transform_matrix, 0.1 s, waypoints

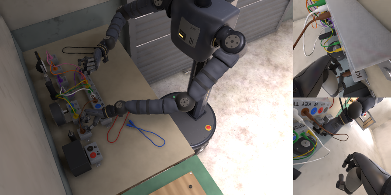R 620 -241 258, 96 -26 12, 27 96 0, 11, tips 17 28 106, 18 65 107, 7 43 74, -10 40 66, -21 39 59. L 761 -58 67, 92 16 -35, -19 98 -7, 6, tips 12 -32 105, 18 -62 108, 6 -45 63, -10 -43 56, -22 -42 51. Base. Camera 917 617 1214, -37 -43 -82, -76 65 0
right matrix: 0.119 0.266 0.957 0.620 -0.032 0.964 -0.264 -0.241 -0.992 0.001 0.123 0.258; gripper: 0.011; thumb: 0.017 0.028 0.106; index: 0.018 0.065 0.107; middle: 0.007 0.043 0.074; ring: -0.010 0.040 0.066; little: -0.021 0.039 0.059
left matrix: -0.333 -0.195 0.923 0.761 -0.136 0.978 0.157 -0.058 -0.933 -0.074 -0.352 0.067; gripper: 0.006; thumb: 0.012 -0.032 0.105; index: 0.018 -0.062 0.108; middle: 0.006 -0.045 0.063; ring: -0.010 -0.043 0.056; little: -0.022 -0.042 0.051
base: 0.000 0.000 0.000

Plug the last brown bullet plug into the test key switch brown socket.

right matrix: 0.026 0.283 0.959 0.591 -0.006 0.959 -0.283 -0.234 -1.000 0.002 0.027 0.257; thumb: 0.018 0.029 0.106; ring: -0.010 0.041 0.066; little: -0.022 0.040 0.059
left matrix: -0.333 -0.195 0.923 0.731 -0.136 0.978 0.157 -0.053 -0.933 -0.073 -0.352 0.084; thumb: 0.015 -0.032 0.105; index: 0.017 -0.062 0.109; middle: 0.006 -0.044 0.068; ring: -0.010 -0.042 0.061; little: -0.021 -0.040 0.054
base: 0.000 0.000 0.001
